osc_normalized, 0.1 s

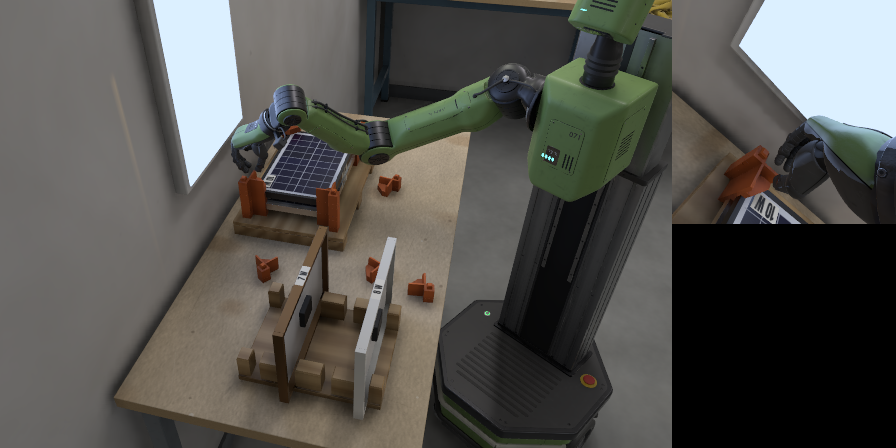R 542 -547 168, -14 -15 -98, 56 -83 5, 12, tips 15 32 124, 24 59 125, 6 59 125, -10 44 56. Base. Camera 1199 459 972, -52 -57 -64, -73 68 0

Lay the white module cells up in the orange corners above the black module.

[-0.001, -0.011, 0.039, -0.110, -0.034, 0.082, 0.51, 0.000, 0.000, 0.000, 0.000, 0.000, 0.000, 0.000, 0.000, 0.000, 0.000, 0.001, 0.006, 0.000, 0.000, 0.000]
